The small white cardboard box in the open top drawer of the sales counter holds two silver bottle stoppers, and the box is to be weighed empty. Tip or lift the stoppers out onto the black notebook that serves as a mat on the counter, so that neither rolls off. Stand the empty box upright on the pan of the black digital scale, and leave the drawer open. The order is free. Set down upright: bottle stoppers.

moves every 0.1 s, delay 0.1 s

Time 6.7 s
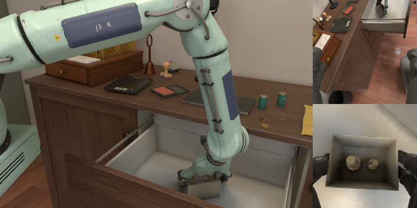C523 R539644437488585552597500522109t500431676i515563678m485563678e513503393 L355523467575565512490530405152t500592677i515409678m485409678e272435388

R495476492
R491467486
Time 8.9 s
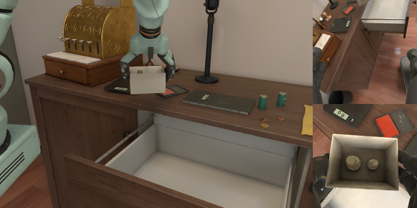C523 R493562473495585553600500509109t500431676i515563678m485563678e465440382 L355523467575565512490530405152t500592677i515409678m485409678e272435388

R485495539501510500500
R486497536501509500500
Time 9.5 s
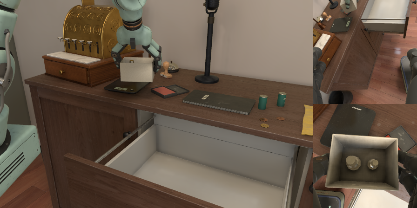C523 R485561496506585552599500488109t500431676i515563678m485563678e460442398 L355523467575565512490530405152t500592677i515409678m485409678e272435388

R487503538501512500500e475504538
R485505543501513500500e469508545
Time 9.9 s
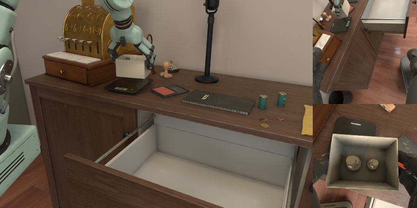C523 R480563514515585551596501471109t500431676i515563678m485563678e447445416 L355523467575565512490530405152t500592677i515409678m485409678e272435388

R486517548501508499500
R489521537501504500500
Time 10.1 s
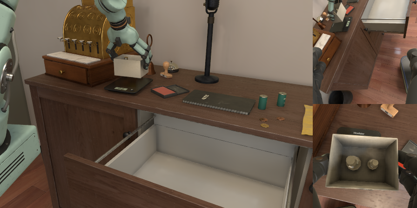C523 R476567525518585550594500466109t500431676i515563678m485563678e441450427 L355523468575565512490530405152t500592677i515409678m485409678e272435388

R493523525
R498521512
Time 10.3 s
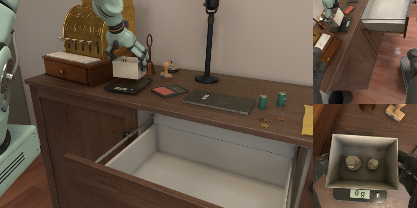C523 R475572531519585549593500464109t500431676i515563678m485563678e439454433 L355523467575565512490530405152t500592677i515409678m485409678e272435388

R500515504
R500507500
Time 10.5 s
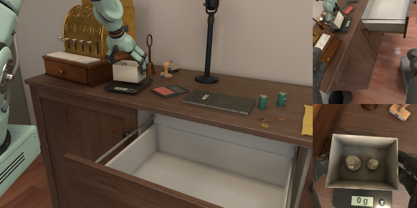C523 R475575532519585550593500464109t500431676i515563678m485563678e439456435 L355523468575565512490530405152t500592677i515409678m485409678e272435388

hold
R500500499500501500500
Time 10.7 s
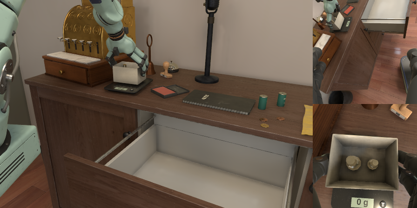C523 R475576532519585550594500465109t500431676i515563678m485563678e439457436 L355523467575565512490530405152t500592677i515409678m485409678e272435388

hold
hold
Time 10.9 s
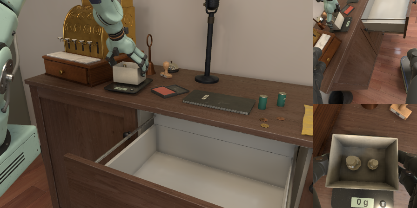C523 R475576532519585550593500464109t500431676i515563678m485563678e439457436 L355523467575565512490530405152t500592677i515409678m485409678e272435388

R500499500
hold
hold
R500499500
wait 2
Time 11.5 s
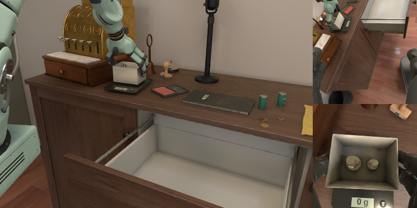C523 R475576532519585550593500464109t500431676i515563678m485563678e439457436 L355523467575565512490530405152t500592677i515409678m485409678e272435388

R500499500
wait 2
R500501500
R500503500
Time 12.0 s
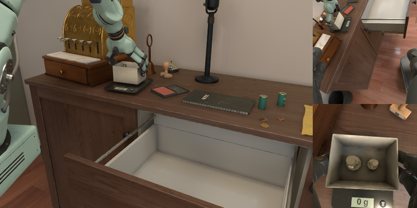C523 R475576532519585550593500464109t500431676i515563678m485563678e439457436 L355523467575565512490530405152t500592677i515409678m485409678e272435388

R500504500
R500505500
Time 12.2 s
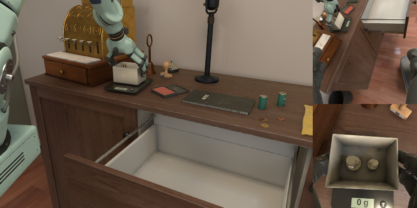C523 R475576532519585550593500464109t500431676i515563678m485563678e439457436 L355523467575565512490530405152t500592677i515409678m485409678e272435388

R500505499
R500505499
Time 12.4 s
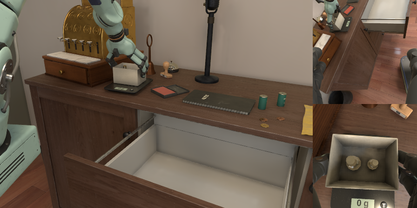C523 R475577532519585550593500464109t500431676i515563678m485563678e439457436 L355523467575565512490530405152t500592677i515409678m485409678e272435388

R500505500
R500499500
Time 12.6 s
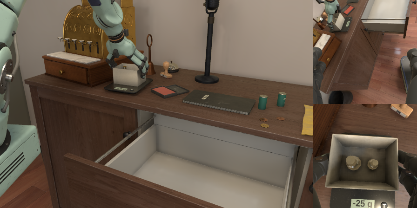C523 R475578532519584550593500464109t500431676i515563678m485563678e439458437 L355523467575565512490530405152t500592677i515409678m485409678e272435388

hold
hold
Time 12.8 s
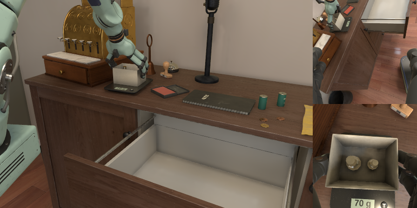C523 R475578532519585550593500464109t500431676i515563678m485563678e439458437 L355523467575565512490530405152t500592677i515409678m485409678e272435388

hold
hold
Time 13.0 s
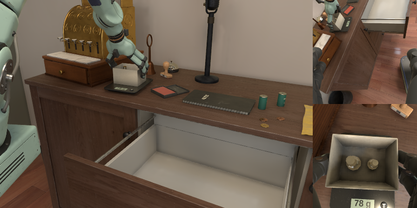C523 R475578532519585550593500464109t500431676i515563678m485563678e439458437 L355523467575565512490530405152t500592677i515409678m485409678e272435388

hold
Rt500506501i500496500m500496500
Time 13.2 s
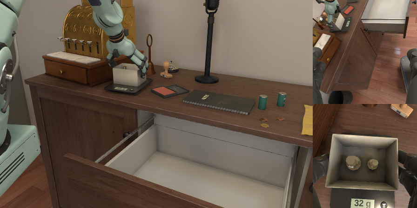C523 R475578532519585550593500464109t500431676i515563678m485563678e439458437 L355523467575565512490530405152t500592677i515409678m485409678e272435388

R500499500t500502500i500499500m500499500
R500497500t500499500i500501500m500501500
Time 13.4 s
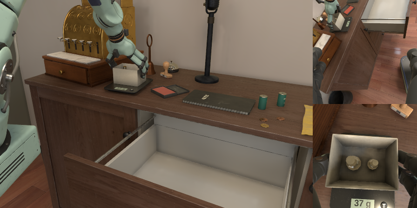C523 R475578532519585550593500464110t500431676i515564678m485564678e439458437 L355523467575565512490530405152t500592677i515409678m485409678e272435388

R500494500
R500489500t500499500i500501500m500501500
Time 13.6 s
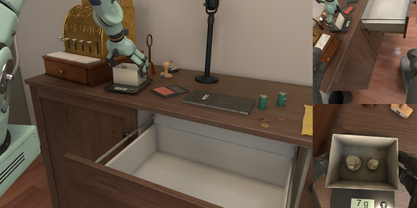C523 R475577532519585550593500464112t500430676i515565678m485565678e439458436 L355523467575565512490530405152t500592677i515409678m485409678e272435388

R500485500t500499500m500501500
R500480500t500497500i500503500m500503500
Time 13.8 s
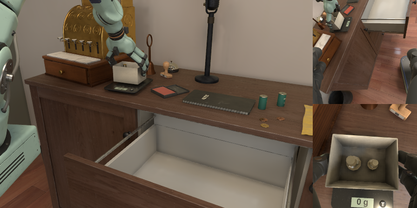C523 R475575532519585550593500464113t500429676i515565678m485565678e439457436 L355523467575565512490530405152t500592677i515409678m485409678e272435388

R500477500t500494500i500508500m500508500
R500481499t500492500i500510500m500510500
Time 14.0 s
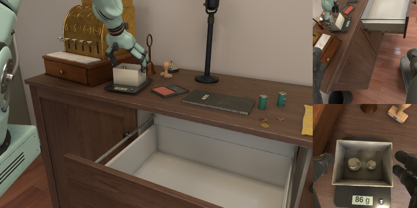C523 R475570532519585550593500464116t500428676i515566678m485566678e438455434 L355523467575565512490530405152t500592677i515409678m485409678e272435388

R500487500t500496500
R500494500
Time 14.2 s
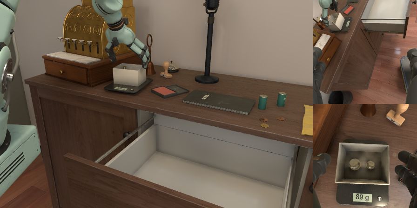C523 R475566532519585550593500464130t500422676i515574678m485574678e438452431 L355523467575565512490530405152t500592677i515409678m485409678e272435388

hold
hold
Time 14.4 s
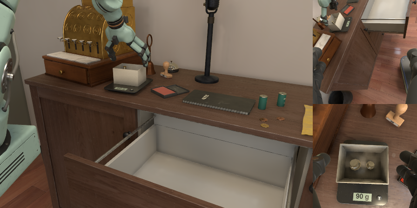C523 R475565532519585550593500464130t500423676i515575678m485575678e437452431 L355523467575565512490530405152t500592677i515409678m485409678e272435388

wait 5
R500501500
hold
hold
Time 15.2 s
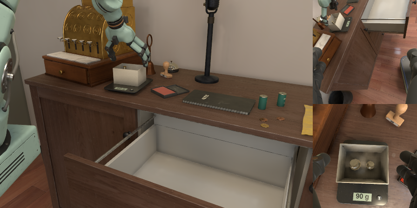C523 R475565532519585550593500464130t500423676i515575678m485575678e437452431 L355523467575565512490530405152t500592677i515409678m485409678e272435388

hold
R499498498499494499500t500506500i500496500m500496500
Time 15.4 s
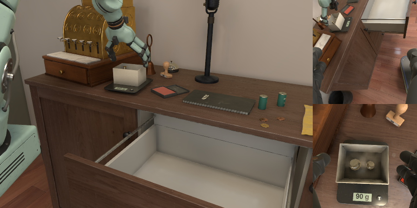C523 R475566532519585550593500464130t500423676i515575678m485575678e437452431 L355523467575565512490530405152t500592677i515409678m485409678e272435388

R499496497499488498500t500510500i500492500m500492500
R500495497499485498500t500512500i500489500m500489500
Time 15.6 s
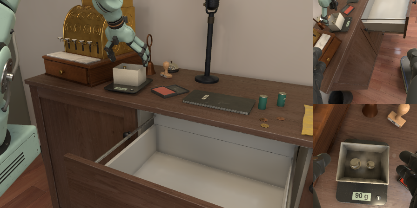C523 R474565531516585550596498472122t500428676i515572678m485572678e441452429 L355523468575565512490530405152t500592677i515409678m485409678e272435388

R500495498499483498500t500509500i500488500m500489500
R500495499498482498500t500506500i500489500m500489500
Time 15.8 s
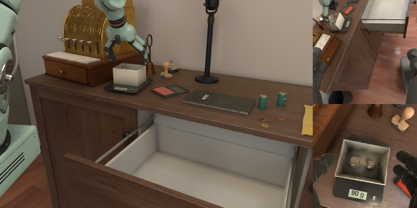C523 R474564531513585551598497480111t500433676i515566678m485567678e443452428 L355523467575565512490530405152t500592677i515409678m485409678e272435388

R500495498498482498500t500504500i500489500m500489500
R500494498499482498500t500505500i500489500m500488500
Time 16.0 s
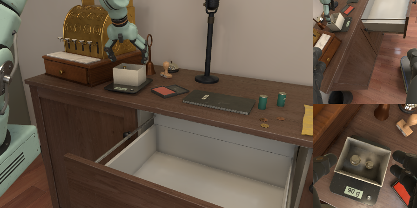C523 R474563531508586551600495493101t500436676i515560678m485560678e449452426 L355523467575565512490530405152t500592677i515409678m485409678e272435388

R500494498500482498500t500507500i500488500m500488500
R500495499500482498500t500508500i500488500m500488500
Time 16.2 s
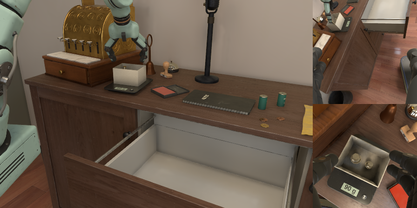C523 R474562530503586551600493506092t500439676i515553678m485553678e455452423 L355523467575565512490530405152t500592677i515409678m485409678e272435388

R499495499499482498500t500509500i500488500m500488500
R500495499500482498500t500509500i500488500m500488500
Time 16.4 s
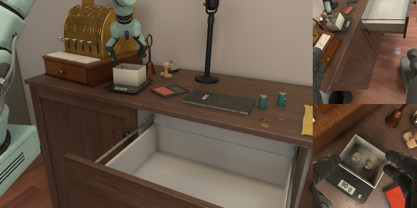C523 R474561530498586551598491519079t500444676i515546678m485546678e459453421 L355523467575565512490530405152t500592677i515409678m485409678e272435388

R500495498500482498500t500509500i500488500m500488500
R500495498500483497500t500510500i500488500m500488500
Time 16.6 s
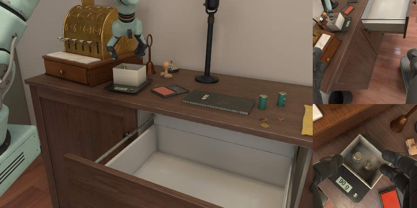C523 R474560530492586550594490532067t500450676i515539678m485539678e463455420 L355523467575565512490530405152t500592677i515409678m485409678e272435388

R499494499500484497500t500511500i500489500m500489500
R497491498500488499500t500511500i500489500m500489500
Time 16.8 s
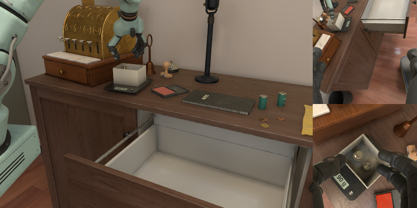C523 R473558529488587549588487546051t500457676i515530678m485530678e467456418 L355523467575565512490530405152t500592677i515409678m485409678e272435388

R497488497500494500500t500511500i500489500m500489500
R497493498500498500500t500511500i500490500m500490500
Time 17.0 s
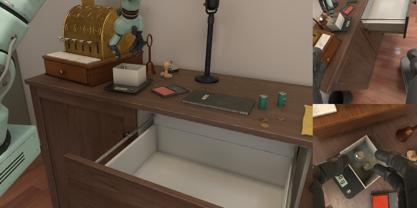C523 R473556529485587548585487550038t500464676i515524678m485524678e468456417 L355523467575565512490530405152t500592677i515409678m485409678e272435388

R496499500t500511500i500496500m500495500
Rt500511500i500496500m500496500
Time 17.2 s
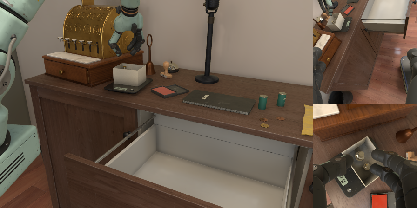C523 R472556528485587548585487551026t500471676i515519678m485519678e468456417 L355523467575565512490530405152t500592677i515409678m485409678e272435388

Ri500501500m500501500
Rt500501499i500496499m500497499
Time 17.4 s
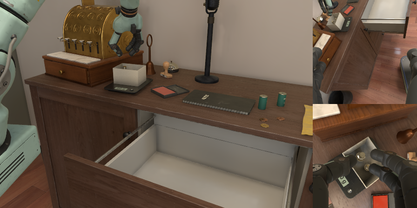C523 R472556529485587548585487551019t500477676i515519678m485518678e468456417 L355523467575565512490530405152t500592677i515409678m485409678e272435388

R500500500t500500501i500499500m500499500
Rt500503500
hold
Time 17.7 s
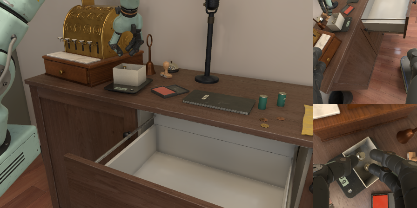C523 R472556529485587548585487551019t500476676i515517677m485518677e468456417 L355523467575565512490530405152t500592677i515409678m485409678e272435388

Rt500501500
R498502502499499499500t500502499i500497499m500497499
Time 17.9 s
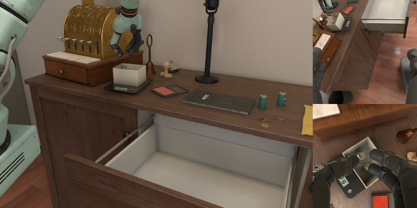C523 R472556529485587548585487551016t500479676i515518678m485518678e468456417 L355523467575565512490530405152t500592677i515409678m485409678e272435388

R496505507498498498500t500502500i500500501m500500501
R493511512496495495500i500499500m500499500
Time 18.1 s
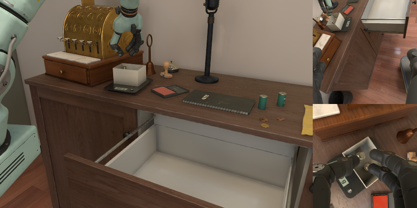C523 R471557529485587547584486552014t500480676i515517677m485517677e467457419 L355523467575565512490530405152t500592677i515409678m485409678e272435388

R491518517493492492500t500505499i500497499m500497499
R491523515492492491500t500499500i500501500m500501500
